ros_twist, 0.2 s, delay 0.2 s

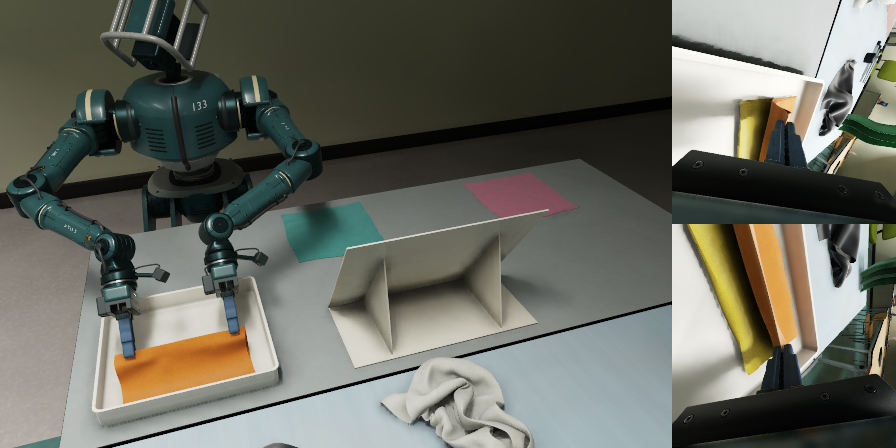R 713 -115 64, 72 6 -69, 68 6 73, 2. L 696 86 66, 72 6 -69, 69 6 72, 2. Base. Camera 1531 134 807, -83 17 -53, 21 98 -2

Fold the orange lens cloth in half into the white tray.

right_twist: {linear: {x: -0.045, y: -0.004, z: -0.040}, angular: {x: -0.03, y: 0.04, z: 0.00}}
right_gripper: {position: 0.001}
left_twist: {linear: {x: -0.043, y: -0.005, z: -0.045}, angular: {x: -0.01, y: 0.07, z: -0.02}}
left_gripper: {position: 0.000}
cmd_vel: {linear: {x: 0.000, y: 0.000}, angular: {z: 0.00}}
